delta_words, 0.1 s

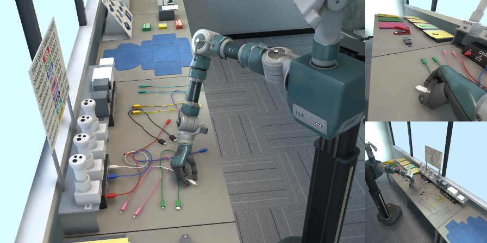R -26 1153 1267, 33 89 -31, -68 0 -74, 15, tips 15 26 124, 15 67 126, 7 44 74, -10 40 66, -22 40 60. Base. Camera 1168, -3 57 82, 100 5 0

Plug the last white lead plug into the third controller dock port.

R down 1 tipaway 0 close 1t499500500i500500500m500500500r500500499l500500500 B500500500
